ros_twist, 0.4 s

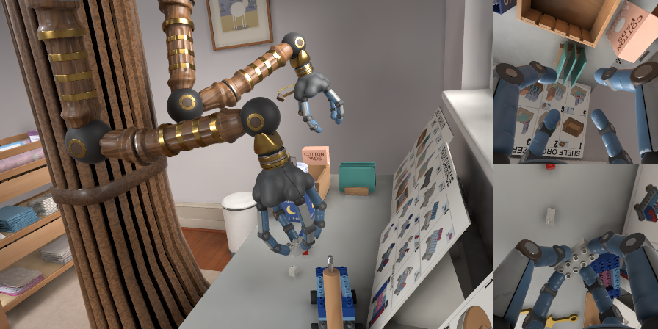R 539 -149 124, 19 4 -98, 73 -68 11, 24, tips 0 -22 178, 38 1 178, 0 22 178, -38 0 178. L 499 420 266, 28 14 -95, -88 42 -20, 80, tips 0 50 179, 50 0 179, 0 -50 179, -50 0 179. Camera 752 -835 526, -40 87 -29, 92 38 -13

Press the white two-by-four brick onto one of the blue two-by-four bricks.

right_twist: {linear: {x: 0.131, y: -0.067, z: 0.025}, angular: {x: 0.06, y: 0.34, z: -1.05}}
right_gripper: {position: 0.010}
right_thumb: {thumb_x: 0.000, thumb_y: 0.000, thumb_z: 0.000}
right_index: {index_x: 0.000, index_y: 0.000, index_z: 0.000}
right_middle: {middle_x: 0.000, middle_y: 0.000, middle_z: 0.000}
right_ring: {ring_x: 0.000, ring_y: 0.000, ring_z: 0.000}
left_twist: {linear: {x: 0.001, y: 0.000, z: 0.000}, angular: {x: 0.00, y: 0.00, z: 0.00}}
left_gripper: {position: 0.080}
left_thumb: {thumb_x: 0.000, thumb_y: 0.000, thumb_z: 0.000}
left_index: {index_x: 0.000, index_y: 0.000, index_z: 0.000}
left_middle: {middle_x: 0.000, middle_y: 0.000, middle_z: 0.000}
left_ring: {ring_x: 0.000, ring_y: 0.000, ring_z: 0.000}
